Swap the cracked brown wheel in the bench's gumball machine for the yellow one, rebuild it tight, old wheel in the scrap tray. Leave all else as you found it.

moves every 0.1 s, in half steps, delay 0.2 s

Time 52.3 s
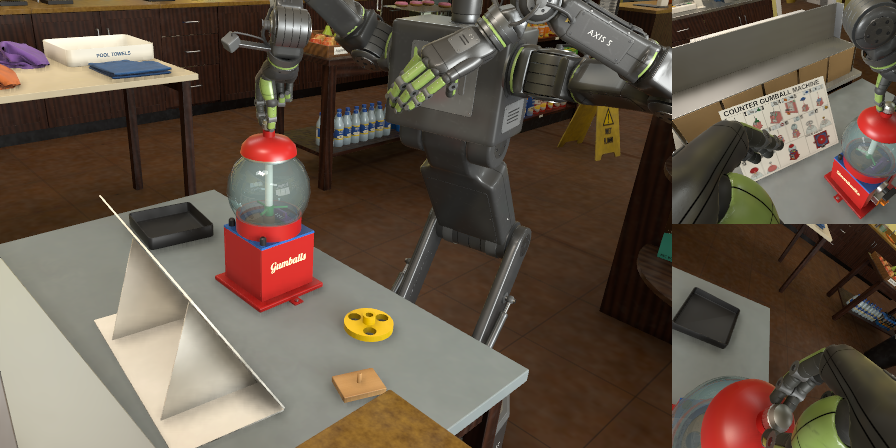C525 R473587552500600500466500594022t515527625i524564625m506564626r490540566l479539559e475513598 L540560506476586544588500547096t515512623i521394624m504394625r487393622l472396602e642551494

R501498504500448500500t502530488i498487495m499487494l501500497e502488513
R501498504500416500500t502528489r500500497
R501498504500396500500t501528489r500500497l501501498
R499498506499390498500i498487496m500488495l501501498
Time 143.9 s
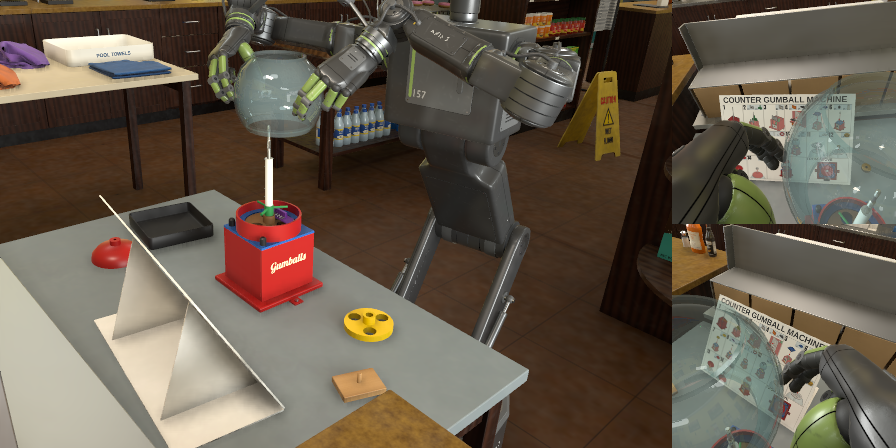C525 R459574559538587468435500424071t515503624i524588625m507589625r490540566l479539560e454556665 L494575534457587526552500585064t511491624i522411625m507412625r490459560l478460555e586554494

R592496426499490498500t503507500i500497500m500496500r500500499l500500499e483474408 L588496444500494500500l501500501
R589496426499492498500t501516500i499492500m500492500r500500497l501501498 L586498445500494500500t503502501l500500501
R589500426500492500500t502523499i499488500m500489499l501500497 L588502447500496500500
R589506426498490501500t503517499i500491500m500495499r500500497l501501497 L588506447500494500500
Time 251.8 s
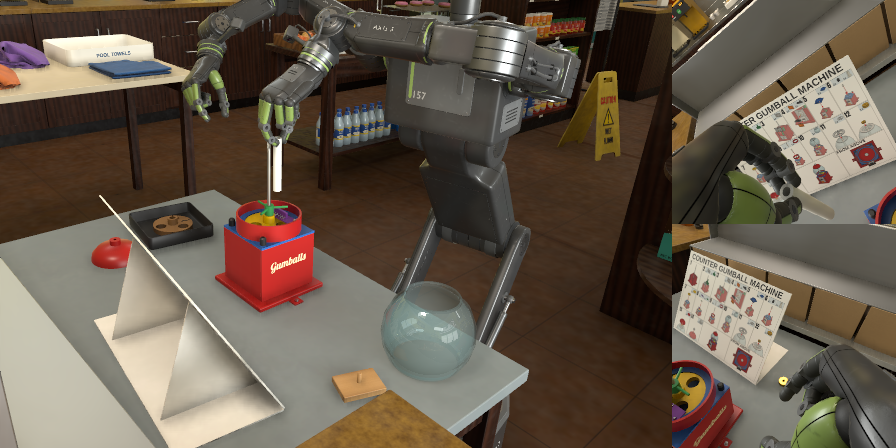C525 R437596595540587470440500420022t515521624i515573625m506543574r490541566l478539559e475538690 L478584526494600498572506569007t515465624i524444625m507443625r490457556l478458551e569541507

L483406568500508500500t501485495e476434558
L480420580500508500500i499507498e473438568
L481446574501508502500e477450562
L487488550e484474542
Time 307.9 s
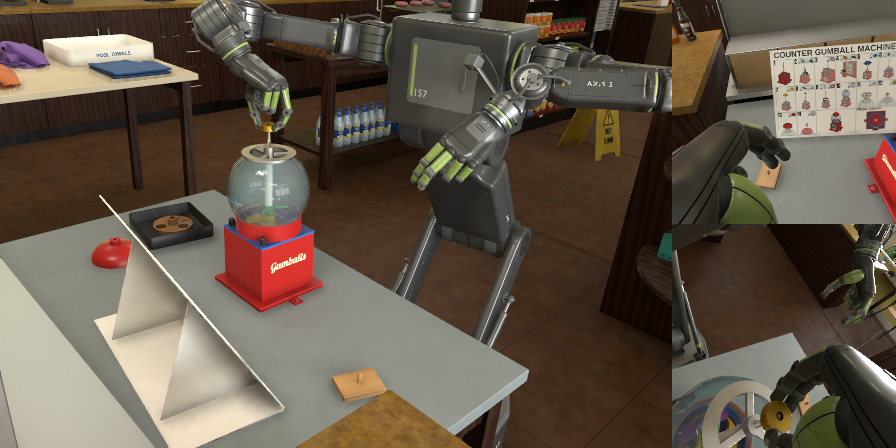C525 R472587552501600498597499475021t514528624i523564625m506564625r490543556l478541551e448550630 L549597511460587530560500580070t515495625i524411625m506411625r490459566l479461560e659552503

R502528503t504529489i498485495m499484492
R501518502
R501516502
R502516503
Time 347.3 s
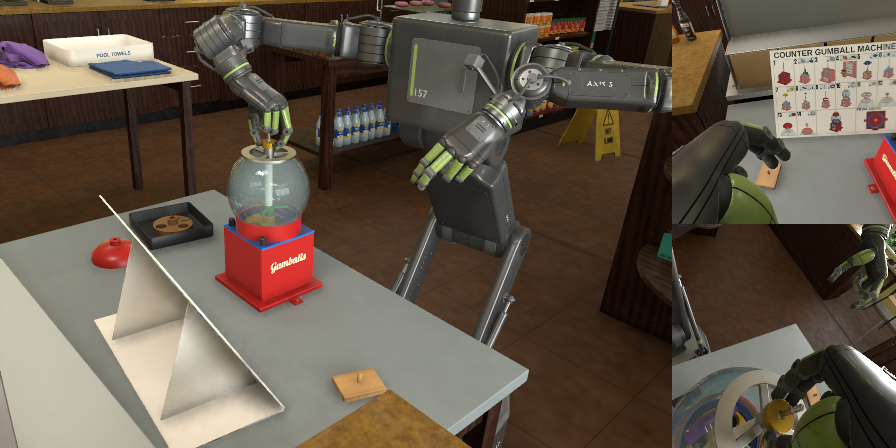C525 R472596552500600500595500470025t514527624i523567625m506567626r490540566l479539559e448554631 L549597511460587530560500580070t515495625i524411625m506411625r490459566l479461560e659552503

R502498503500594500500r500500497l501501498
R502496503499598498500l501501498e509484568
R504496502499588498500r500500497l501501498
R504496502500582500500l500500498
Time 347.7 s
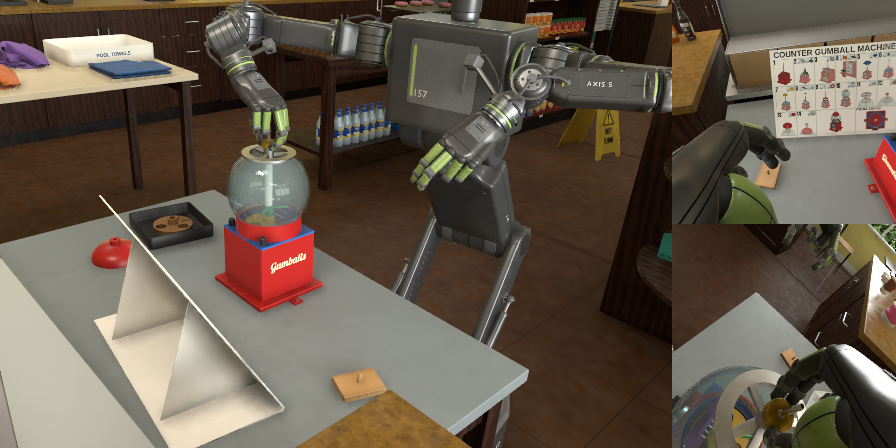C525 R472597552499600500577501437022t515529624i524566625m506566625r490540562l479539556e448553642 L549597511460587530560500580070t515495625i524411625m506411625r490459566l479461560e659552503

R504496502502580499500r500501497l500500498
R504498502502580499500
R504498502502582499500l500501498e500476487
R504498502502584499500r499501499
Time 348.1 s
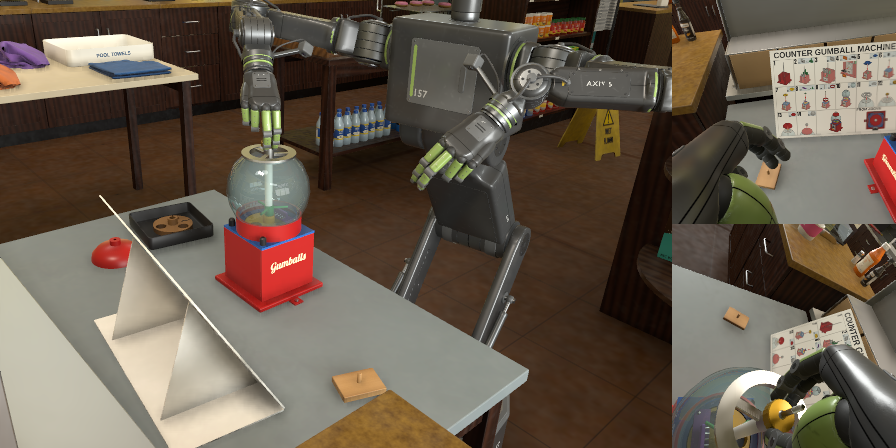C525 R472597552500600500514500401022t514529624i524565625m506566625r491540559l479540553e450550650 L549597511460587530560500580070t515495625i524411625m506411625r490459566l479461560e659552503

R504498502503586500500e498466447
R502500503503594500500
R502500503503604500500t505520494r500501499l500501499e504460402
R501500504504610499500
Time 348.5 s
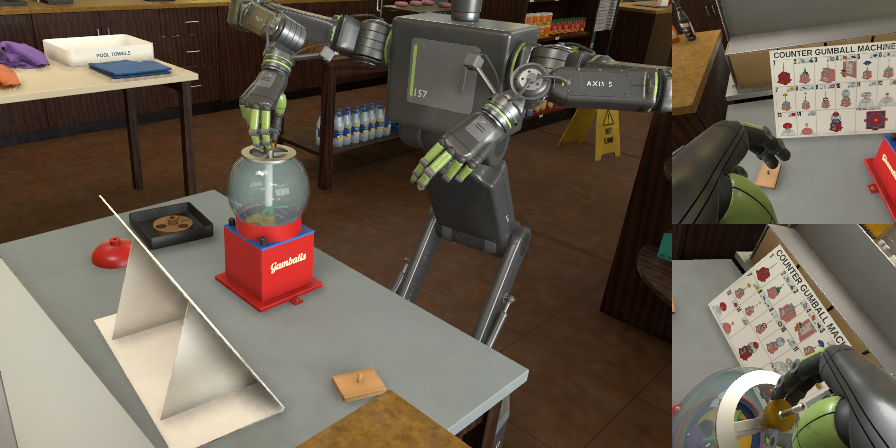C525 R472597552500600500453500412022t513529624i524565625m506566625r490542557l479541551e450545644 L549596511460587530560500580070t515495625i524411625m506411625r490459566l479461560e659552503

R500498503506612501500
R500500503506614501500e532456386
R500500503503614500500e549432398
R498498504503614500500e555434414
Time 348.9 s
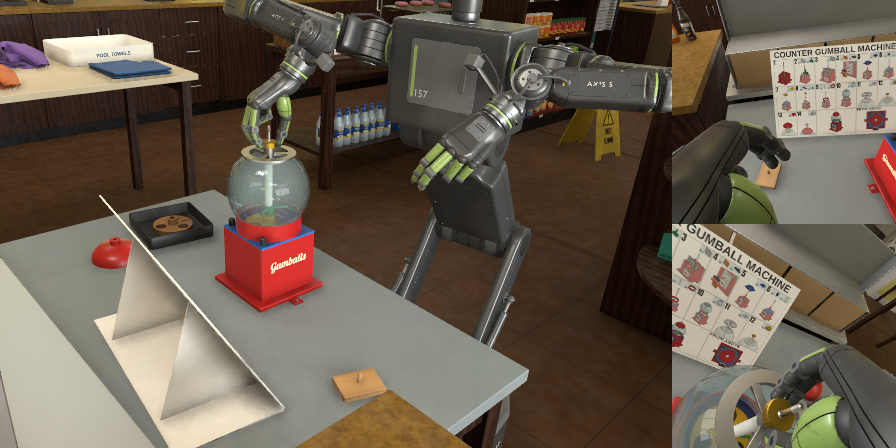C525 R472596551501600499404501471022t515529624i524566625m506566625r490542556l478542551e452538622 L549597511460587530560500580070t515495625i524411625m506411625r490459566l479461560e659552503

R496498505503614500500e552454429
R496496505501598502500e538476447
R498496507501574502500t510520494r500501500e528482467
R496496505500560500500
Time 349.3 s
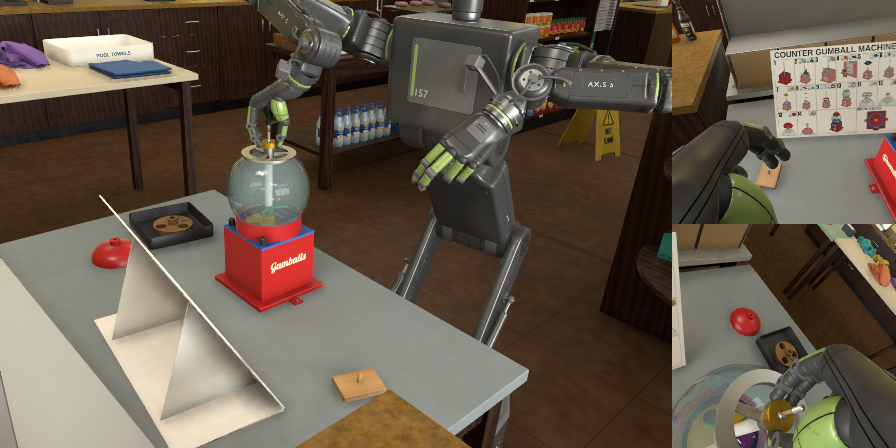C525 R473597551500600500415500553021t510529624i524565625m507565625r490542556l478542551e462525604 L550597510460586530560500580070t515495625i524411625m506411625r490459566l479461560e659552503

R496498501500556500500t513519494i498492498m499494498e526478478
R493498500498540501500t514517495i498493498m499496498e534466482
R492496499497518502500t514515496m500499500
Rt514513496i499494498
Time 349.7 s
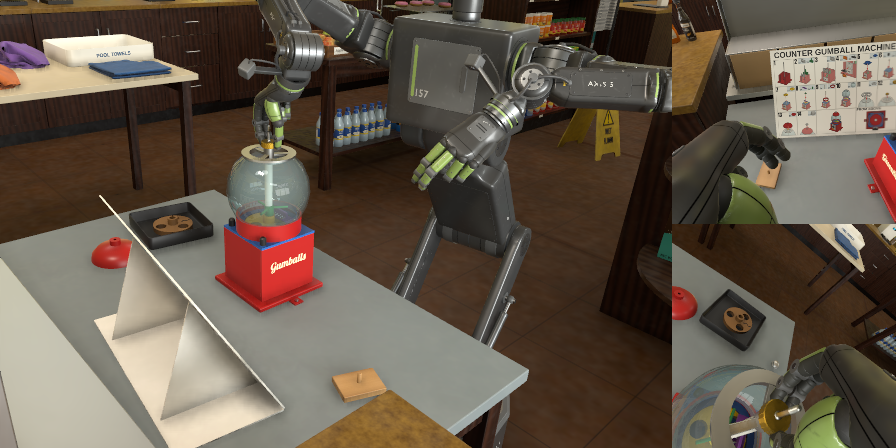C525 R473597552500600501450499587018t509530624i524564625m506561623r490543556l478542551e468521597 L550596511460587530560500580070t515495625i524411625m506411625r490459566l479461560e659552503

Rt514512497m501500500
R490498500499500498500t512511498i499494499m500499500
R490496500t506505500i499498500
Rt501500500i500501500m499500500
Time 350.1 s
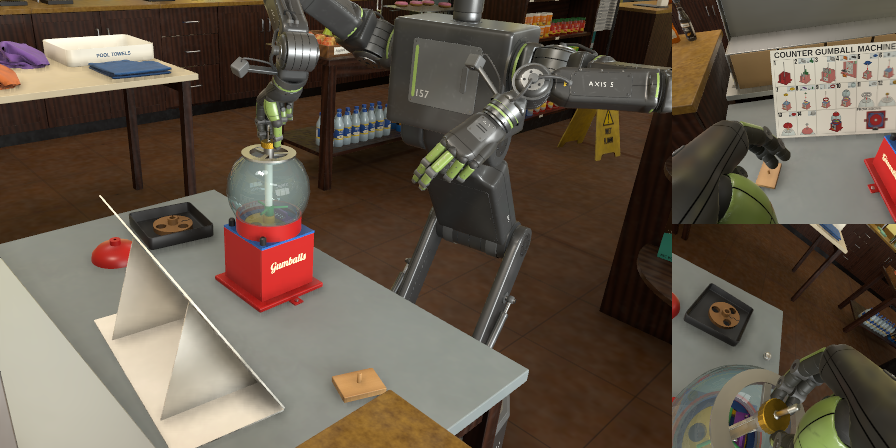C525 R474597552500600501457499590018t508530623i524565625m506561624r490543556l478542551e471519596 L550596511460586530560500580070t515495625i524411625m506410625r490459566l479461560e659552503

Rt500498500i500503500m500503500
R493496500t501496500i500505500m500505500
Rt505491500i500508500m501511500r500499502l500499501
Rt508492500i500505500m501511500r500500504l501498505
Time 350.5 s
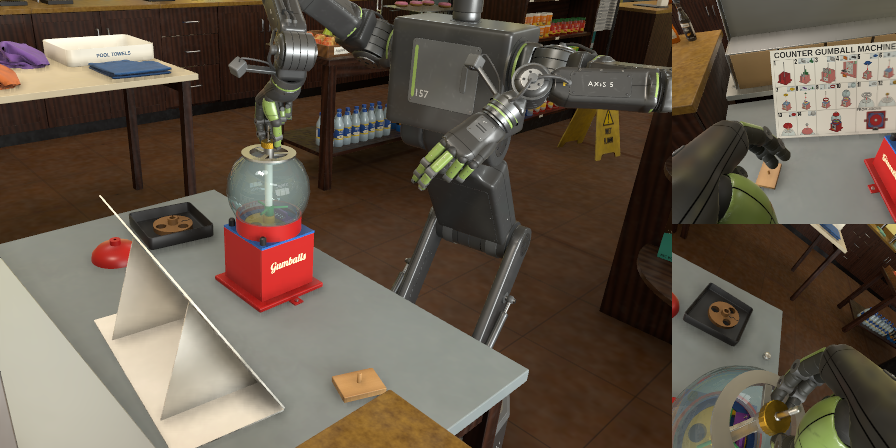C525 R473596552500600501458499591022t506527624i524566625m505563624r490543556l478542551e471519596 L549596511460587530560500580070t515495625i524411625m506410625r490459566l479461560e659552503

Rt507494500i500503500m500507501r500498504l500498504
Rt504499500i500501500m500502501r500498506l501498506
Rr500498505l500499504
Rr500499505l500500504
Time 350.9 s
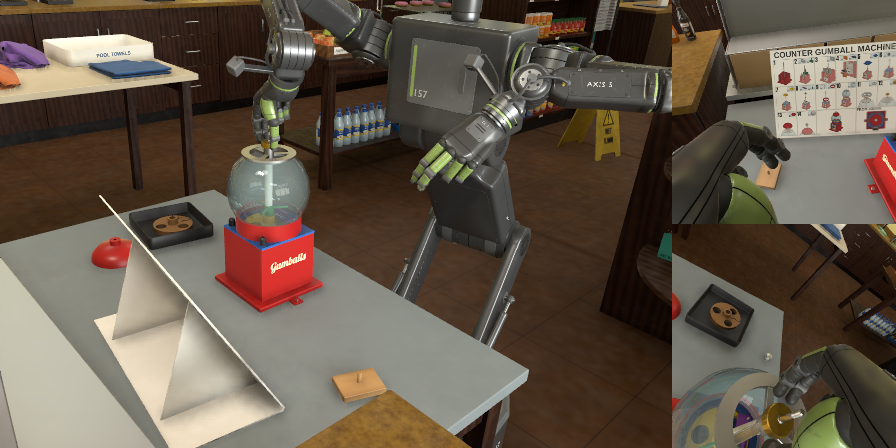C525 R472596552500600500457500591040t513519624i524573625m506574624r490542560l479540554e470519597 L549597511460587530560500580070t515495625i524411625m506411625r490459566l479461560e659552503

Rr500500502l500500502
Rr500500502
hold
R501498504
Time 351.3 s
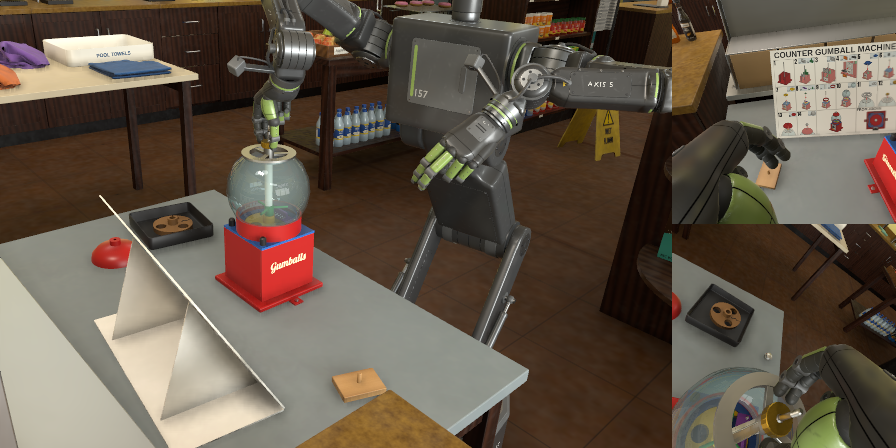C525 R472596552500600500457500590040t515519624i524573625m506574625r490540565l478539559e470519597 L549597511460586530560500580070t515495625i524411625m506410625r490459566l479461560e659552503

hold
hold
R500468503t500501500m500499500
R493436500500498500500t501508499i500497500m500496499r500500498l500500499
R470432490498488501500t501504500i500499500m500498500r500500499l501500500
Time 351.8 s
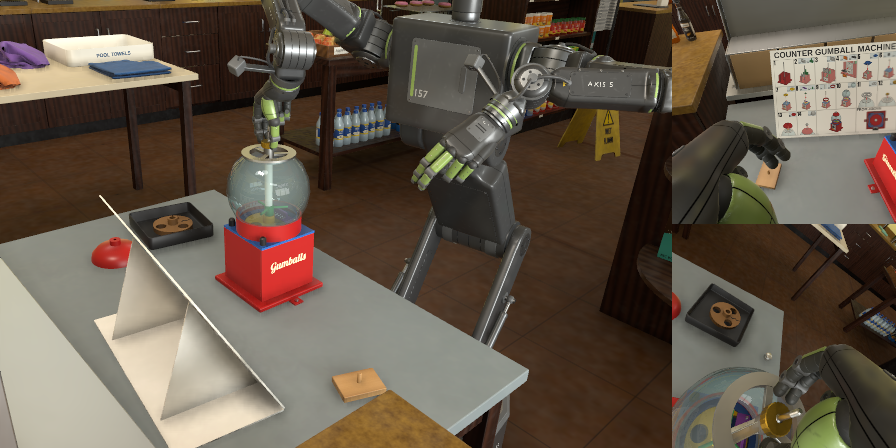C525 R473596552500600500457500590039t515519624i524573625m506574625r490540566l478539559e470519597 L549597511460587530560500580070t515495625i524411625m506411625r490459566l479461560e659552503

R443446478498476501500t501511498i500495499m500495498r500500498l501501498e505488506
R413476468500464500500t500497501i500501501m500501501r500500501l500500501e496504501
R393506467500454500500i500501501l500500501e483520500
R390540487500450500500m500503501
